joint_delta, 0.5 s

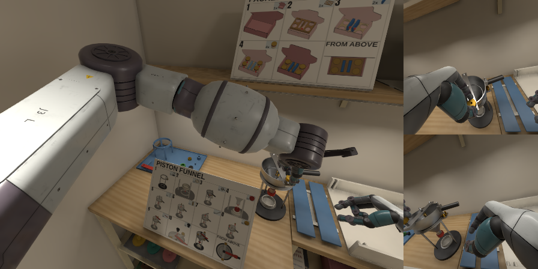R joints 58 100 -80 119 17 1 125, 517 -446 175, 27 71 -65, 93 -36 0, 10, tips 21 37 153, 23 80 154, 8 54 93. L joints 115 7 -106 110 57 -72 120, 568 -257 280, 2 -26 -97, -100 -4 -1, 9, tips 22 -36 154, 24 -77 155, 9 -55 83. Torso joints 553. Base. Camera 139 9 695, 85 9 -52, 10 -99 0

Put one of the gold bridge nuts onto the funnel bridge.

R501500499500500500500501t500500500i500500500m500500500 L497499498500496500502491t501495499i501506499m500500500 B500500500
